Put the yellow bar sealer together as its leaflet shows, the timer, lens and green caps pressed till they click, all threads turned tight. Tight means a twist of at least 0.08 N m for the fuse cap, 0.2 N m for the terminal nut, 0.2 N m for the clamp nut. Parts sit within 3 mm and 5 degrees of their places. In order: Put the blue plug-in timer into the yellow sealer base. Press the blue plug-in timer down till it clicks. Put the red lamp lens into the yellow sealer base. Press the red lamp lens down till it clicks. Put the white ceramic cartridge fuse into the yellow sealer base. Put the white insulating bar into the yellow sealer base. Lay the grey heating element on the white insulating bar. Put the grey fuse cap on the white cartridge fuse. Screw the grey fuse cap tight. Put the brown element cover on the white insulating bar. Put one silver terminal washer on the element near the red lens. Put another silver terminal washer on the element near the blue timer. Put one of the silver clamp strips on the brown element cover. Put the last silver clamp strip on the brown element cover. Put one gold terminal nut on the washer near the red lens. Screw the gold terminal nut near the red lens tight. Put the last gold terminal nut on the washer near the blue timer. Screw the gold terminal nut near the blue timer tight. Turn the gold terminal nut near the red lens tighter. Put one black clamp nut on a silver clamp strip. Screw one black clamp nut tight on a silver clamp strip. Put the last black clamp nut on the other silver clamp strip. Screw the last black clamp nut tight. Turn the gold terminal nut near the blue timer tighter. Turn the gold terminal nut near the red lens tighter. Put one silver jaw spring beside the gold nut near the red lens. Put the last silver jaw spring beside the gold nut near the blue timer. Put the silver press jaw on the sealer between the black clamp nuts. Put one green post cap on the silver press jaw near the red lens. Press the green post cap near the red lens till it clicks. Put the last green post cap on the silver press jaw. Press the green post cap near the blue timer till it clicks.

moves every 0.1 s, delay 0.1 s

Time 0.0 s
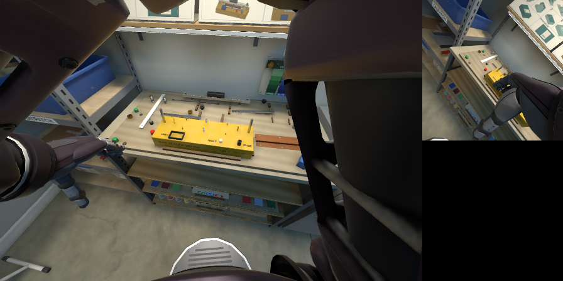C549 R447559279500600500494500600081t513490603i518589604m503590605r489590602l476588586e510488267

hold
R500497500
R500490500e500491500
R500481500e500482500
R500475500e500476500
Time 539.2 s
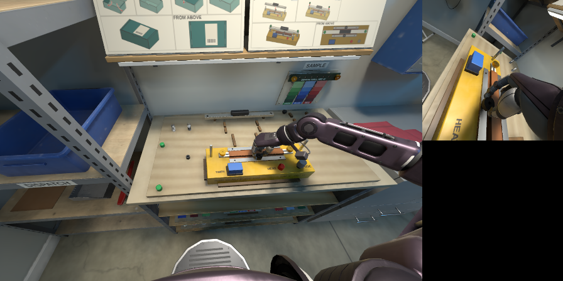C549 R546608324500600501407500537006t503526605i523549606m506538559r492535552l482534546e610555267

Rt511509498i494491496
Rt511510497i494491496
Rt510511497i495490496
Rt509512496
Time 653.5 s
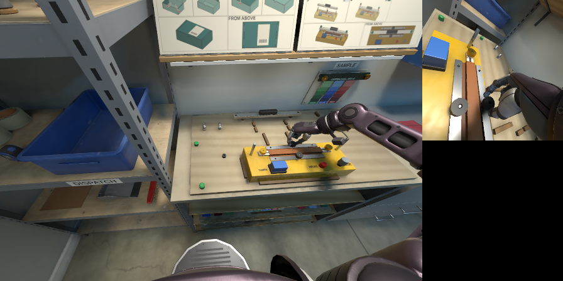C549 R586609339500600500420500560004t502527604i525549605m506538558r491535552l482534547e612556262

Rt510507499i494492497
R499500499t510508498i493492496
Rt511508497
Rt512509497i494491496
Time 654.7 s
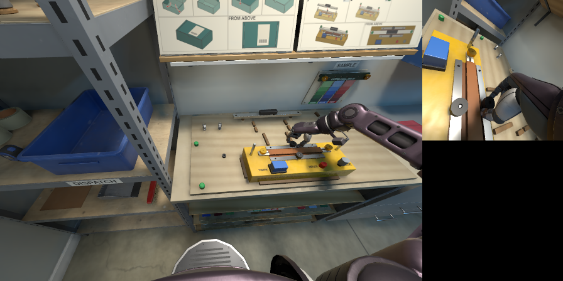C549 R586609339500600500420500560017t514518604i513558605m506538558r491535552l482534547e612556262

Rt485504500i513496500
Rt486507500i513494500
Rt493508500i507492500
Rt502510500i499490499
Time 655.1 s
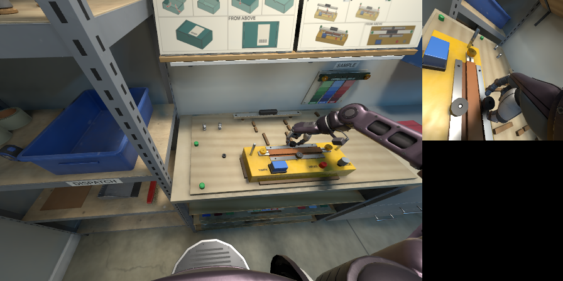C549 R586609339500600500420500560010t499524604i528553605m506538558r491535552l482534547e612556262

Rt508512499i493488497
Rt511508500i493490497
Rt510507499
Ri495491497
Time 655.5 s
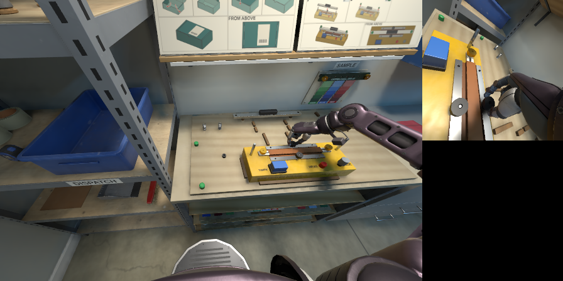C549 R586609339500600500420500560005t502527605i525550606m506538558r491535552l482534547e612556262

Rt510507498i494491496
Rt511508498
Rt511508497i493491496
Rt512510497i494490496
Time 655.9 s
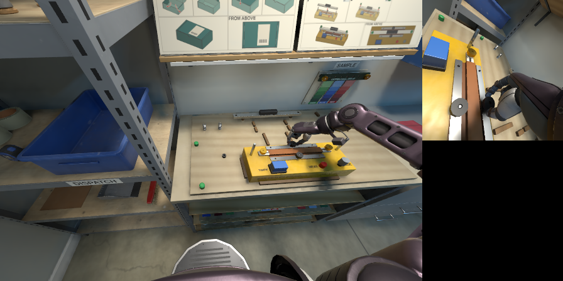C549 R586609339500600500420500559009t505524604i521552606m506538558r491535552l482534547e612556262

Ri494490496
Rt510512496
Rt505500499i496500499
Rt504498500i498502500
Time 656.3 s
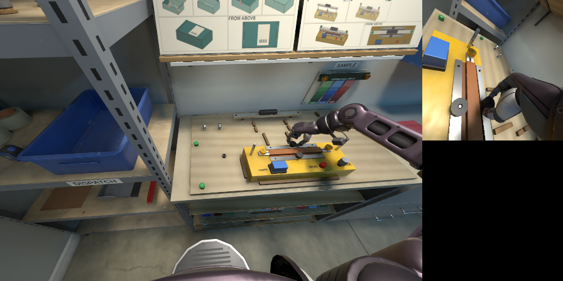C549 R586610339500600500420500559012t513522604i513555606m506538558r491535552l482534547e612556262

Rt502495500i499504500
Rt499496500i501503500
Rt493498500i507502500
Rt487502500i512498500
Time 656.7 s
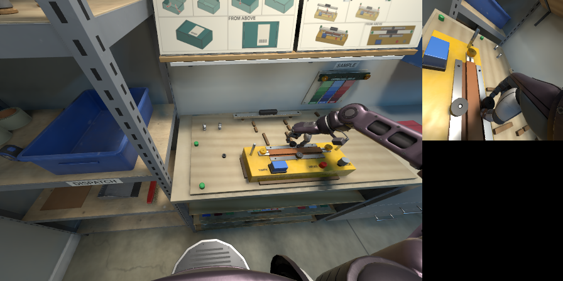C549 R586609339500600500420500560018t513518604i514559606m506538558r491535552l482534547e612556262

Rt485506500i514494500
Rt490508500i509493500
Rt498510500i502491499
Rt506512499i495489497
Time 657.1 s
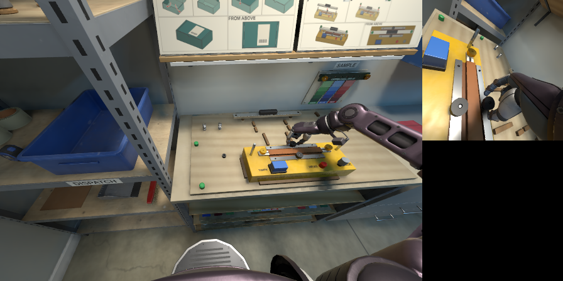C549 R586609339500600500420500560007t499525605i527552606m506538558r491535552l482534547e612556262

Rt509512498i493488496
Rt510507499i494491497
hold
Rt510507499i494492497
Rt510507498i493492496
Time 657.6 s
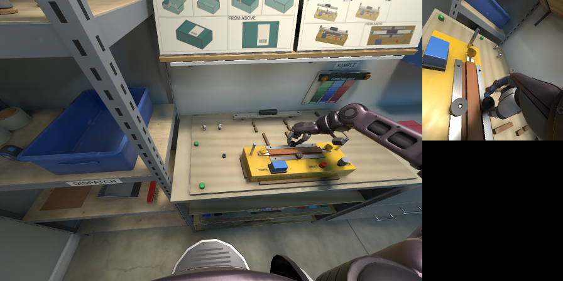C549 R586609339500600500420500560005t502527604i525550605m506538558r491535552l482534547e612556262

Rt512508497i493492496
Rt512509497i494491496
Rt511510496i494490496
Rt510512496
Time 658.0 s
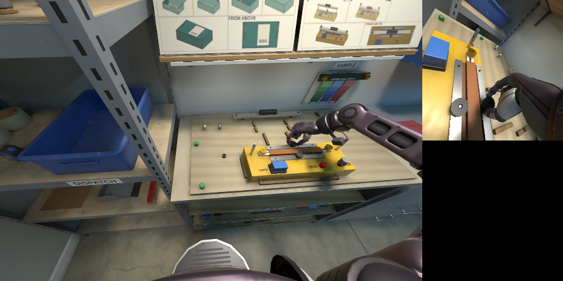C549 R586610339500600500420500559010t508523604i518554605m506538558r491535552l482534547e612556262

hold
Rt503499500i498501500
Rt502496500i499504500
Rt500495500i499504500
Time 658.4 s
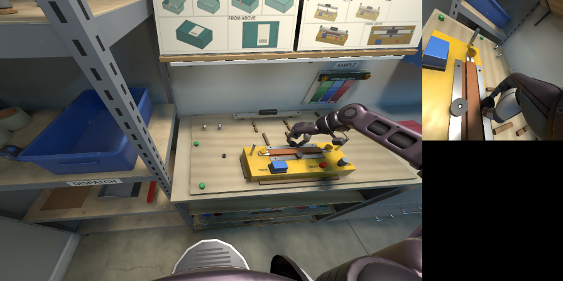C549 R586610339500600500420500560013t514522604i512556605m506538558r491535552l482534547e612556262

Rt496497500i504503500
Rt489500500i510500500
Rt485505500i514495500
Rt486507500i512493500
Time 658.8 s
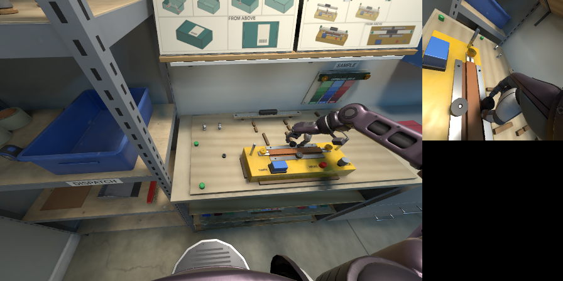C549 R586609339500600500420500560018t508518604i519558605m506538558r491535552l482534547e612556262

Rt495509500i506492500
Rt504511499i498490498
Rt509513499i493488497
Rt510508499
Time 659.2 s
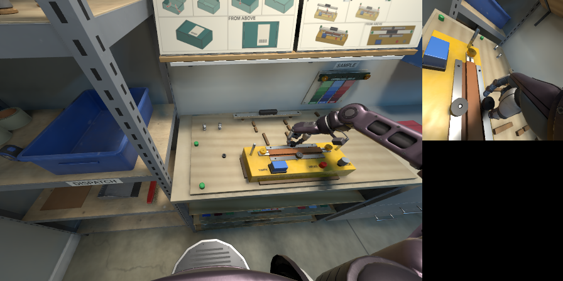C549 R586609339500600500420500560004t500527604i527550605m506538558r491535552l482534547e612556262

Rt510507499i494491497
Ri494491497
Rt511507498i494491496
Ri493491496
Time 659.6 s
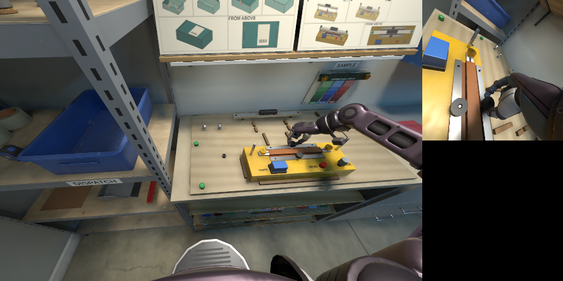C549 R586609339500600500420500560007t503526605i523551606m506538558r491535552l482534547e612556262

Rt512509497
Rt512510497i494490496
Rt511511496i495489496
Rt509512496
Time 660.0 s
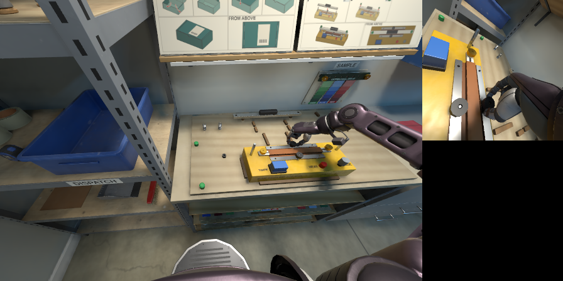C549 R586609339500600500420500559011t511522605i516554606m506538558r491535552l482534547e612556262

Rt504500500i497500500
Rt502497500i498503500
Rt502496500i499505500
Rt498497499i502503499
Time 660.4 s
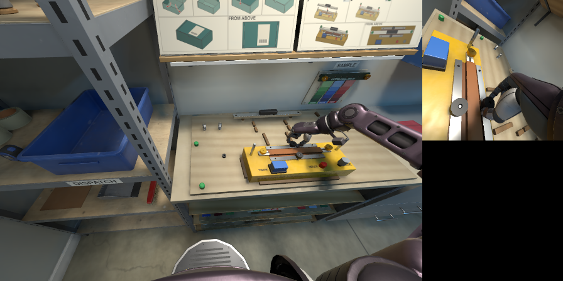C549 R586609339500600500420500560015t515520604i512557606m506538558r491535552l482534547e612556262

Rt492499500i508501500
Rt486503500i513497500
Rt485506500i514494500
Rt491508500i508492500
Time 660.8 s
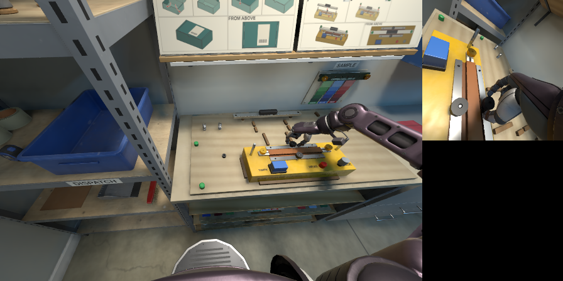C549 R586609339500600500420500560014t502521604i525556606m506538558r491535552l482534547e612556262

Rt500510500i500490499
Rt507512499i494488497
Rt510512498i493488496
Rt510507499i494491497
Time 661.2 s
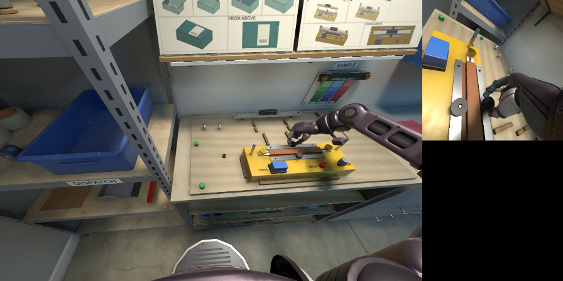C549 R586609339500600500420500560004t501528604i526549605m506538558r491535552l482534547e612556262

Rt510507499i494492497
Rt510507498i493492496
Rt511507498i493491496
Rt511508497i493491496
Rt512510497i494490496
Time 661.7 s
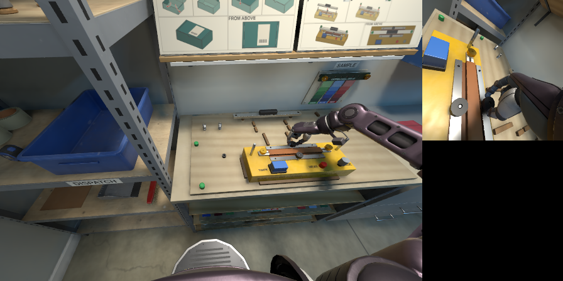C549 R586610339500600500420500559008t505525604i521552606m506538558r491535552l482534547e612556262

Ri495490496
Rt510512496
Ri498488496
Rt504498500i498502500
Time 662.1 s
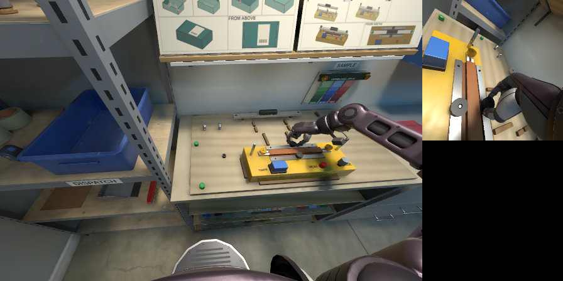C549 R586610339500600500420500559011t512523604i514555605m506538558r491535552l482534547e612556262

Rt502495500i498504500
Rt500495500i500504500
Rt494497500i505502500
Rt487501500i511499500
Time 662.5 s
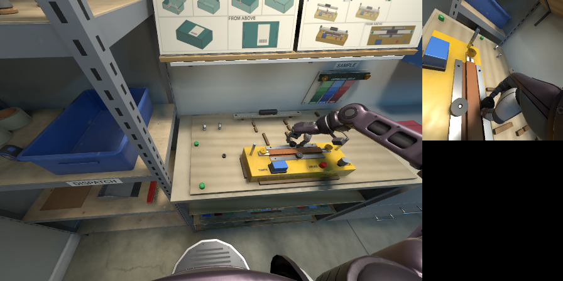C549 R586609339500600500420500560018t515518604i513558605m506538558r491535552l482534547e612556262

Rt484506500i514495500
Rt489508500i511493500
Rt497509500i504491499
Rt505511499i496489498
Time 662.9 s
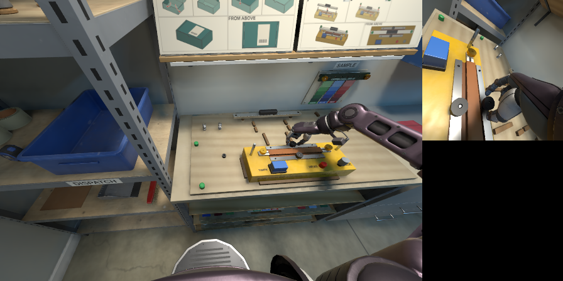C549 R586609339500600500420500560010t499523605i528553606m506538558r491535552l482534547e612556262

Rt509512498i493488496
Rt510508499i493491497
hold
Rt510507499
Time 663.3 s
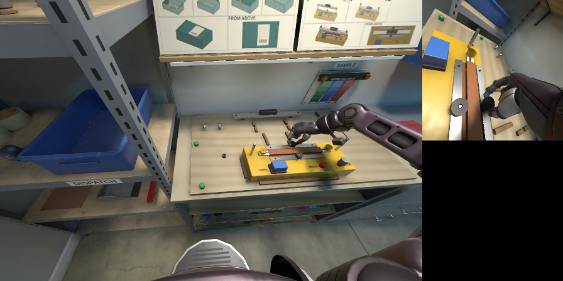C549 R586609339500600500420500560005t502527604i525550605m506538558r491535552l482534547e612556262

Rt510508498i494492496
Rt511508497i493492496
Rt512509497i493491496
Rt511510496i494490496
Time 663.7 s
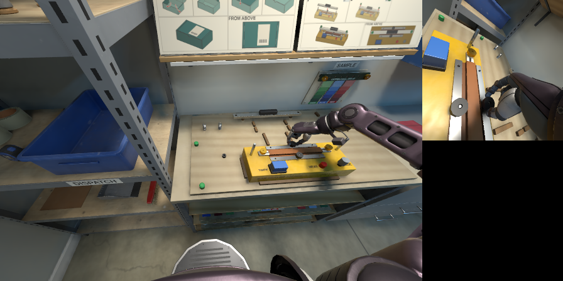C549 R586609339500600500420500559009t505524604i520553605m506538558r491535552l482534547e612556262

Rt511511496i496489496
hold
Rt504500500i498501500
Rt502496500i499504500
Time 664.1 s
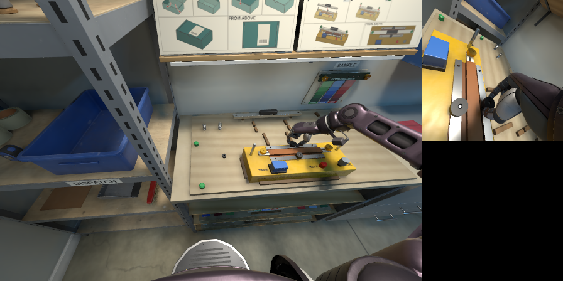C549 R586610339500600500420500560012t514522604i513555605m506538558r491535552l482534547e612556262

Rt501495500i499504500
Rt497497500i503503500
Rt490500500i509500500
Rt485504500i513496500
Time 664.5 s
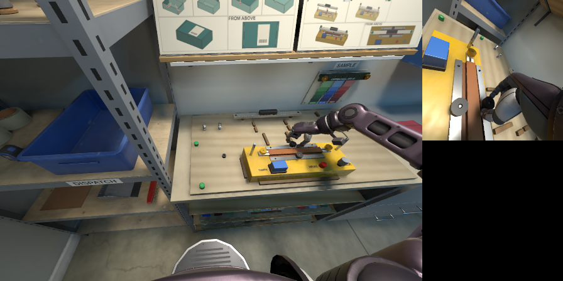C549 R586609339500600500420500560018t514518604i514559605m506538558r491535552l482534547e612556262

Rt486507500i513493500
Rt493508500i506492500
Rt502510499i499490498
Rt508512499i493488497
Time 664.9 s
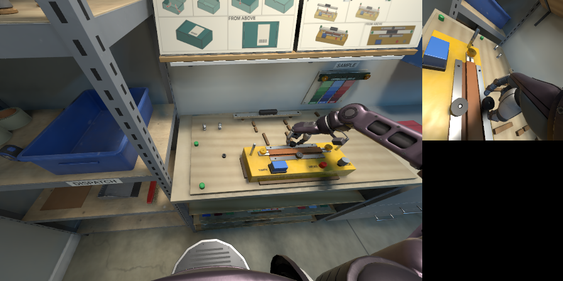C549 R586609339500600500420500560008t499525604i528552606m506538558r491535552l482534547e612556262

Rt510508499
Rt510507499i494491497
Ri494491497
Rt510507498i494491496
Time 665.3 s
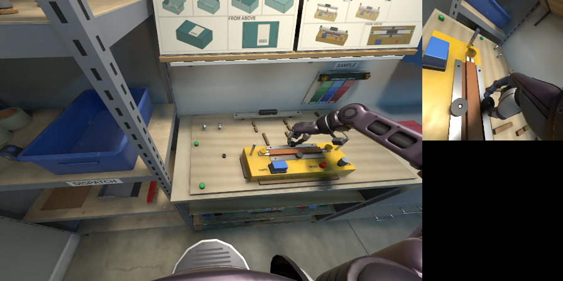C549 R586609339500600500420500560005t502527604i525550606m506538558r491535552l482534547e612556262

R499500499t510508498i493491496
Rt511509497i493491496
Rt512510497
Ri495489496
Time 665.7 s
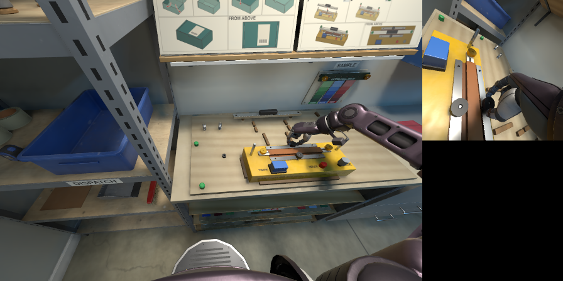C549 R586610339500600500420500559010t506523604i518553606m506538558r491535552l482534547e612556262

Rt510512496
Rt505500500i496500500
Rt503498500i498502500
Rt502496500i499504500
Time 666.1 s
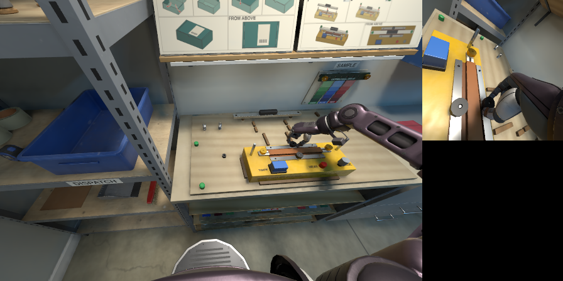C549 R586610339500600500420500560013t514522604i513555606m506538558r491535552l482534547e612556262

Rt499496499i501503499
Rt493498500i507502500
Rt487502500i513498500
Rt485506500i514494500
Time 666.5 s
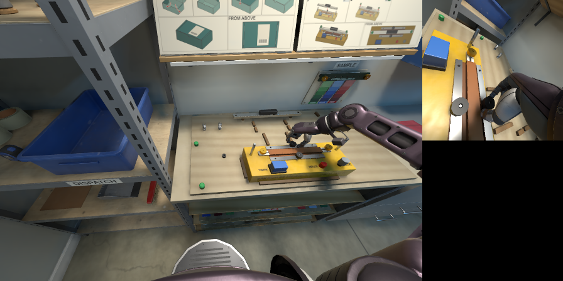C549 R586610339500600500420500560018t511518604i516559606m506538558r491535552l482534547e612556262

Rt490508500i509493500
Rt498509500i501491499
Rt506512499i495489497
Rt509512498i493488496
